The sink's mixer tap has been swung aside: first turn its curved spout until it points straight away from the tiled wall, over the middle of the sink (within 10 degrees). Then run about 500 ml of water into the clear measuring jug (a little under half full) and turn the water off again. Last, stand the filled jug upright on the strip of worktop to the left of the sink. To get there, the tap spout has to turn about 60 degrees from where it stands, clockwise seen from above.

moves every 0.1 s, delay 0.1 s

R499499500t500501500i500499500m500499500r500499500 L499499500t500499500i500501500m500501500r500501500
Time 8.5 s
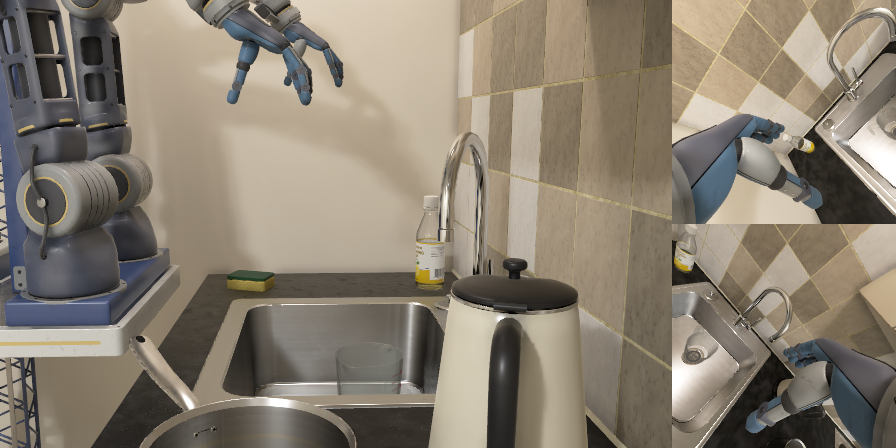C509 R477490476500600500600500504080t513490603i518589604m503590605r489590602e378439507 L489478576500600500400500496081t513510603i518411604m503411605r489410602e382438573

R500501500501500500500t500512501i500488501m500488500r500488500 L499503498500502500500t500489501i500512501m500512500r500512500
R503504499502500500500t500511501i500486501 L500509496500505500500i500514501
R507508498504500500500t500514501i500487501m500488500r500489500 L502520492500510500500t500486501i500513501m500512500r500512500
R512512497507500500500t500505500i500498500m500497500r500494500 L504532487500515501500t500488500i500510500m500512500r500512500
R517518495509500500500t500511500i500496500m500497500r500494500 L506543483501520501500t500494500i500502500m500502500r500507500
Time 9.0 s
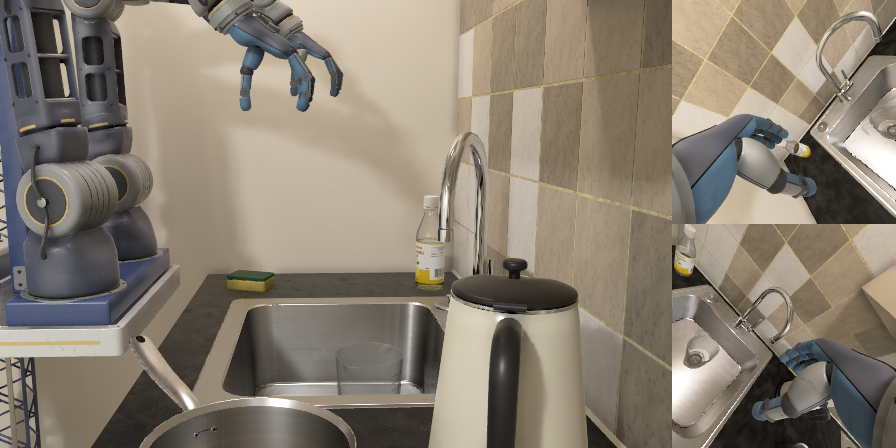C509 R480493476500600506600500504059t513503605i518574606m503577605r490577602e383438506 L490487573499600500401499511057t513496605i518427606m503425605r489425602e384438574

R522523494511500500500t500505500m500495500 L507550480501524501500t501483499i500509499m500505499r500506500
R526527494514500500500t500503500r500496500 L507554478501526502500t500495500i500502500m500502500
R528529493515500500500i500498500m500495500 L508555478501527502500t501483498i500510499m500507499r500502500
R530529493515500500500t501512499i500494500 L508555478500527501500t499505500i500499500m500503500
R531528493515500501500t500501500i500499500m500499500 L507555478500526501500
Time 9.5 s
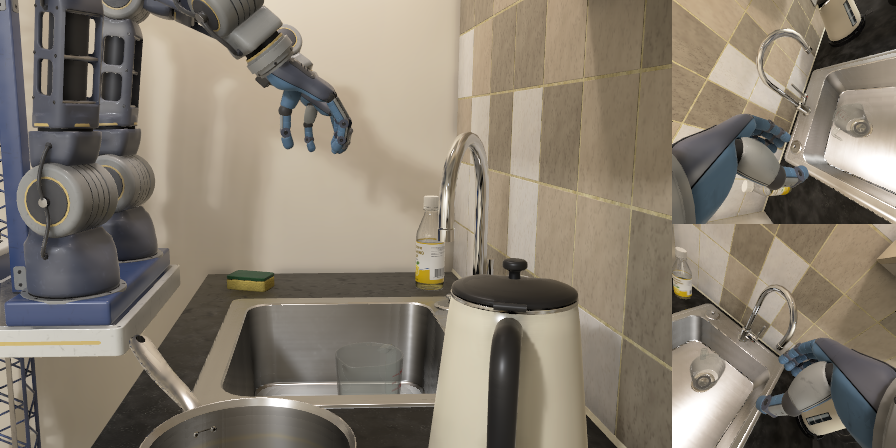C509 R493507473499596528600500504050t513508605i518571606m503571605r490572602e401438501 L494513562497600503414496551036t513482604i518435605m503431605r490430602e396438574

R533525493515500500500t500498500 L507555478500524500500
R534522493514501500500 L507555478498522499500
R534519495514501500500 L507554478496519497500
R535517495514500500500 L508555479494516496500
R537516495513500500500 L508555479493513496500
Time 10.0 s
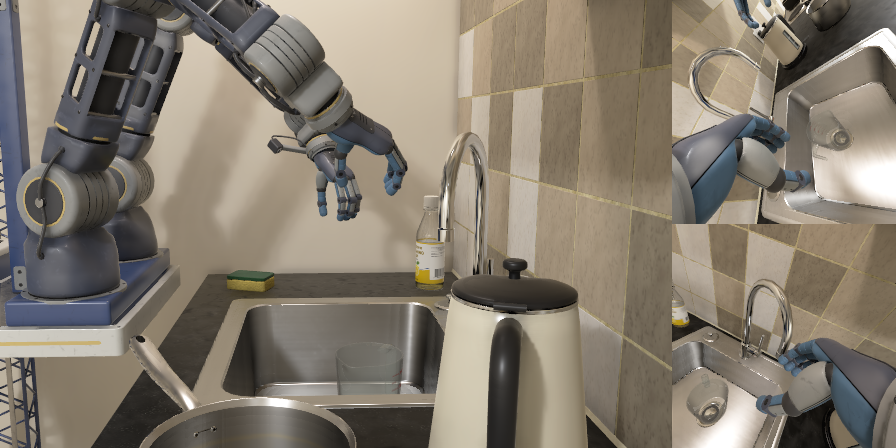C509 R514520470498583555600500504050t513508605i518571606m503571605r490571602e433449489 L499547549499600498444501583046t512490604i518432605m503432605r490431602e428446573

R538515495513500500500 L508555479493512495500
R536514495512500500500 L507555479493512495500
R533513496511500500500 L507556479492512495500
R528511497510500500500 L507552480493511496500
R522509497508501500500 L506545483494509496500
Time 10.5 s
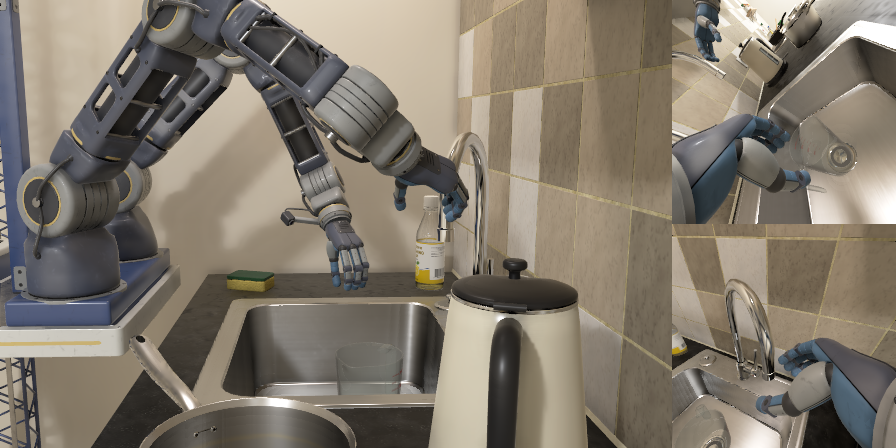C509 R533527468497569572600500504050t513508605i518571606m503571605r490571602e451465478 L504578537505599484463516592046t512490604i518432605m503432605r490431602e455466579

R516505498506501500500 L504534487495507497500
R510503499504500500500 L503523492497505498500
R505501499 L501511495498503498500
R501500500 L499503498
hold
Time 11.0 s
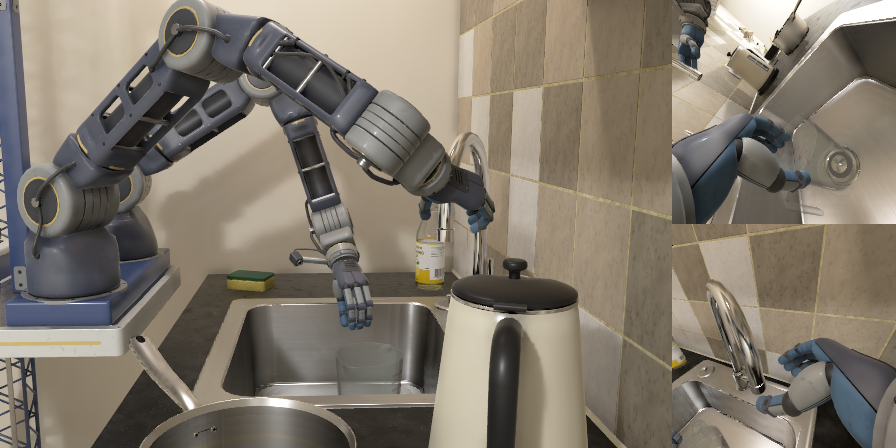C509 R539529468497564576600500504050t513508605i518571606m503571605r490571602e455471475 L506589532507597478471523593046t512490604i518432605m503432605r490431602e464477580

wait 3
R498498500
L499498501
R498498501
hold
hold
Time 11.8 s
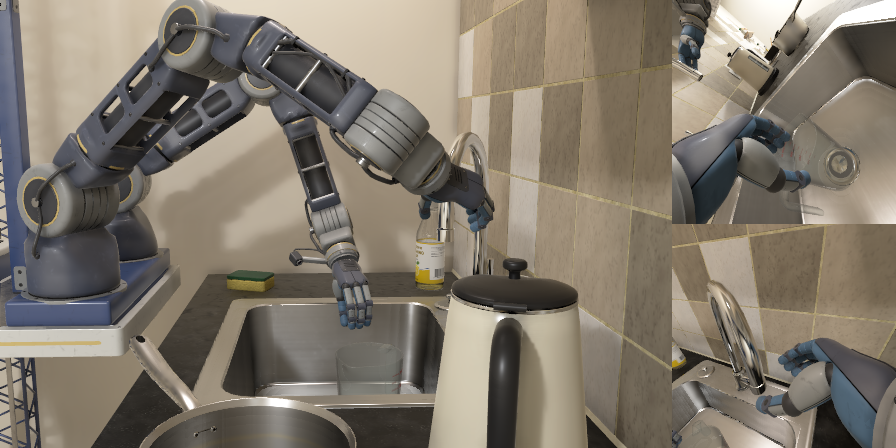C509 R539529468497565576600500504050t513508605i518571606m503571605r490571602e455471475 L506589533507597478471523593046t512490604i518432605m503432605r490431602e464477580

L499500500t501499500i500501500m500501500r500501500
R499500504 L499503499t501495500i500505500m500504500r500505500
R499501509 L500508499
R498502517 L501517498t500495500i500505500m500505500r500505500
R498504523 L501524497500500501500t500496500i500505500m500504500r500505500
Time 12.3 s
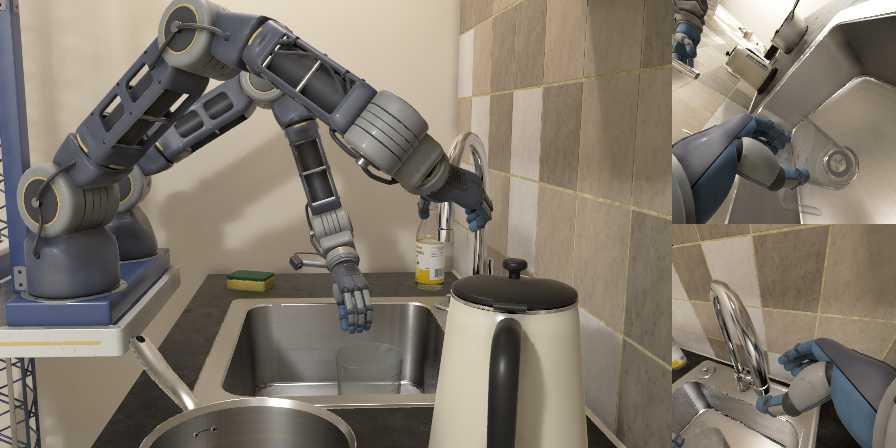C509 R539530472497564576600500504050t513508605i518571606m503571605r490571602e454469477 L506593532507597479471523593037t513486604i518436605m504436605r490435602e466480580

R498505528501500500500 L500528497t500496500i500505500m500504500r500505500
R496504528 L500528498t500496500i500505500m500504500r500505500
R491503527 L500527498t500496500i500505500m500504500r500505500
R485502524 L500524498t500496500i500505500m500504500r500505500
R479501523 L499518499t500496500i500505500m500504500r500505500
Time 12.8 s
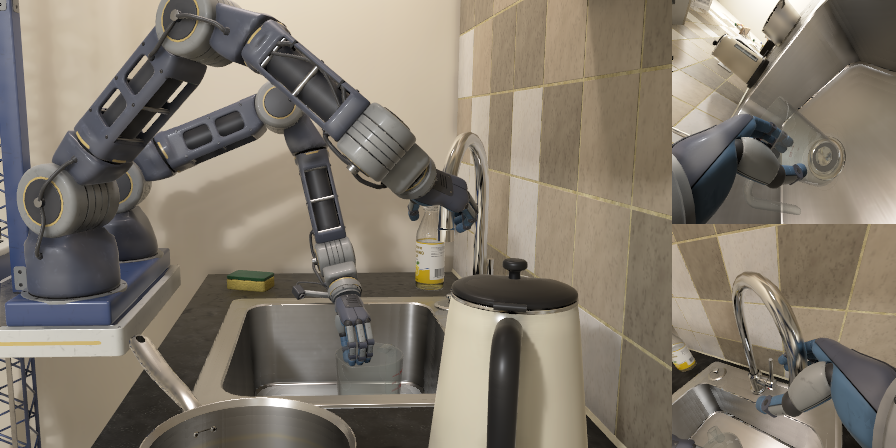C509 R535532486497564577600500504050t513508605i518571605m503571605r490571602e451463484 L507608531506597478471522593025t513480604i518444605m504442605r490443602e473493580

R475499524 L499511500t500496500i500505500m500504500r500505500
R473498526 L499505500t500496500i500505500m500504500r500505500
R473499528e483483517 Lt500496500i500505500m500504500r500505500
R475499531 Lt500496500i500505500m500504500r500505500
R478499532 Lt499495500i500506500m500504500r500505500
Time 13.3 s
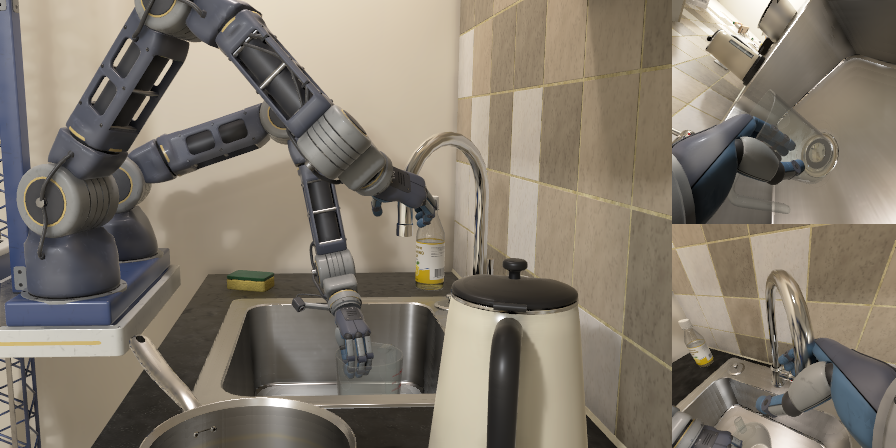C509 R522532500497564577600500504050t513508605i518571605m503571605r490571602e442454491 L507611531506597478471522593014t513475605i518450606m504447605r490450602e474496580

R482499533 Lt499495500i500500499m500504501r500505500
R485499533 Lt500495500i500498500m500504501r500506500
R488499532 Lt500495500m500505500
R491499529 Lt500495500m500506499r500501500
R493499526 Lt500499500m500506500
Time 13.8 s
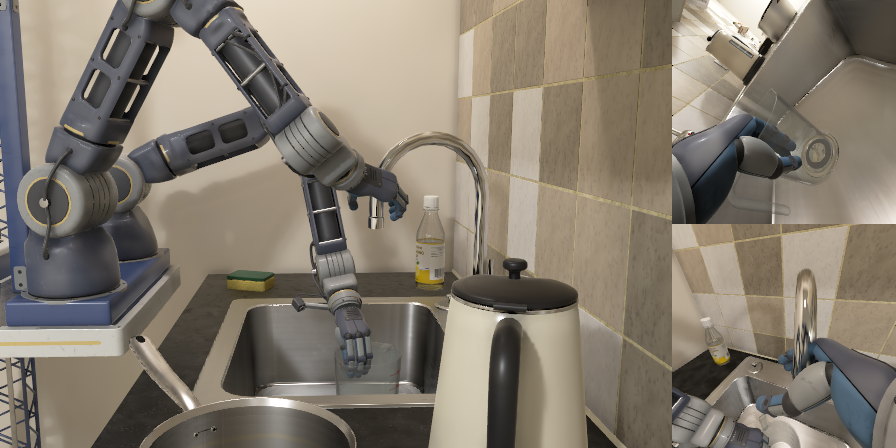C509 R515532518497564577600500504050t513508605i518571605m503571605r490571602e435449498 L507611531506597478471522593004t513469605i518450606m504454605r489456603e474496580

R495499522 Lt501490496i500506498m500502499r500503499
R497499516 Lt502483493i499511496m500503498r500504498
R498499510 Lt503477488i499514494m500505496r501505498
Lt502479490r501505498
Lt502478490i500513495m501506497
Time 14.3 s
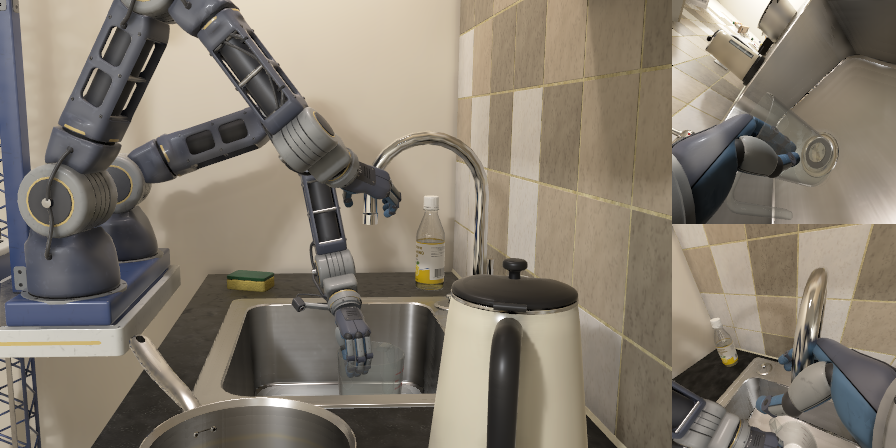C509 R514532525497564577600500504050t513508605i518571605m503571605r490571602e433448500 L507611531506597479471522593000t514465603i517453605m503456604r490457602e474496580

Lt501479490m501506497
Lt501478489
Rt500506500i500494500m500494500r500494500 Li498514494
R499499493t500512500i500488500m500488500r500488500 L499498500
R500498484m500488500r500488500 L499496500
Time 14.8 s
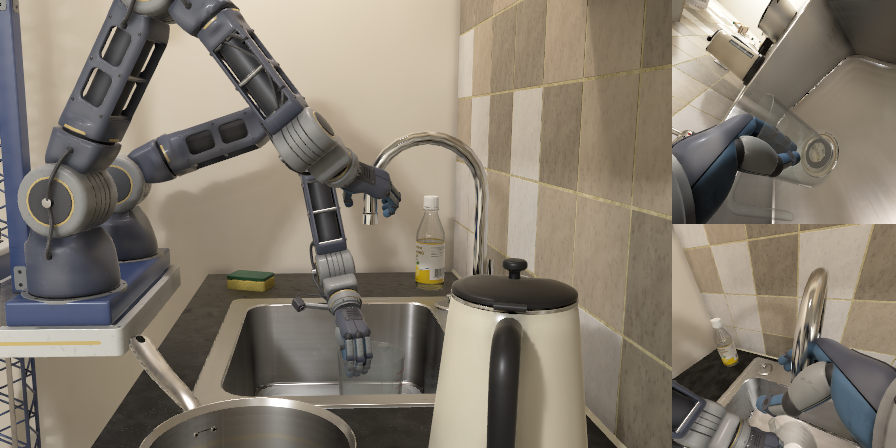C509 R514532524497564577600500504041t513512605i518566606m503566606r490566602e433448500 L507611531506597478471522593000t514465604i515454605m504457604r490458602e474496580

R501499471t500504499i500498499m500498499r500494500 L499494500499500499500t501477488m500506496
R504500462500501499500t501515496i500492498m500496498r500497500 L499493500t501476487i502515493m500507496
R512504461t500503499i500496499m500498499 L499491500498500499500
R522507467500501499500t501514497i500489498m500493499 L499488500t501475486i502517492
R533513476500502498500t499496502i500501501m500499501 L499485501498500499500t501473485
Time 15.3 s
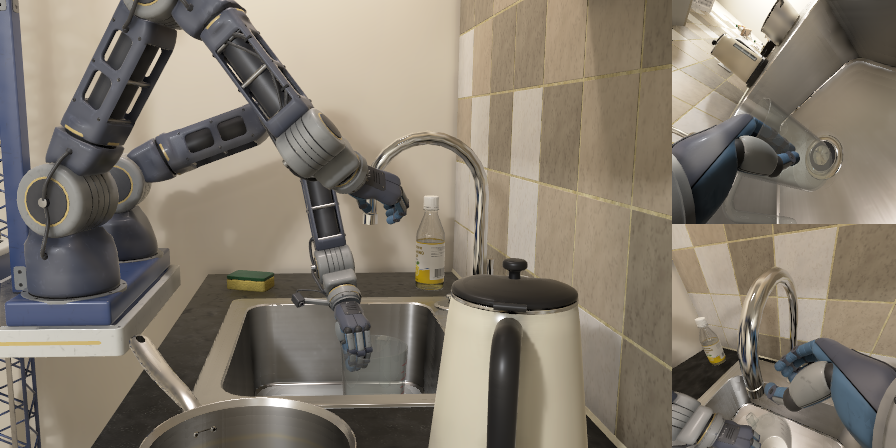C509 R520534506498564577600499503019t513525603i518555604m503558604r490559602e440452493 L507607531507597477471524593000t514465603i516454605m503458604r490459602e473493581

R541516484500503497500t500506499i500498500m500499500 L499483501497500499500t501471484i501519491m501508496r500503499
R545518489499504497500t499493502i500505501m500502501 L499482501t500471483i498517491r501505498
R546518490499504497500i500503501 L498480501498500499500r501506497
R546518490500503497500 L498479501i499518491
R545518490500503497500 L499479501498500499500
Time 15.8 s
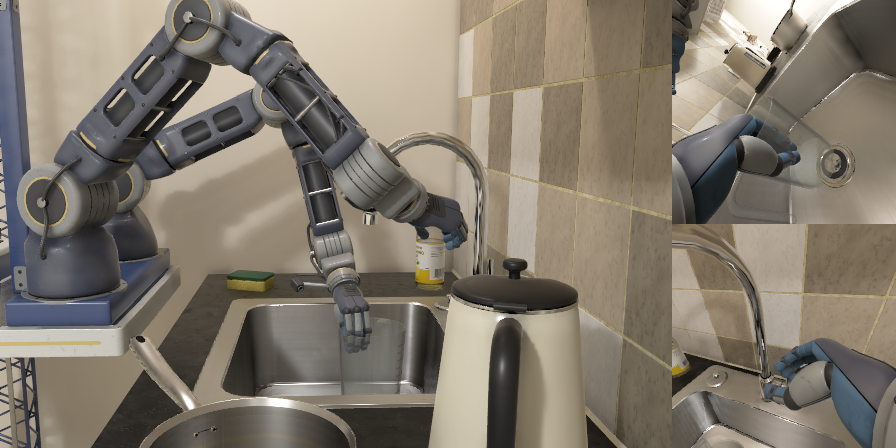C509 R544544499506564577600494497023t512522604i518558605m503558605r490559602e457468488 L507598531509596473472528592000t515465604i518454605m505458604r490459602e469486583

R541518493500504497500 L498478500
R535517497500503497500 L498478501
R524516504500502498500 L499480501499501499500
R513515511 L499482501
R506513515e508510509 L498485501499500500500
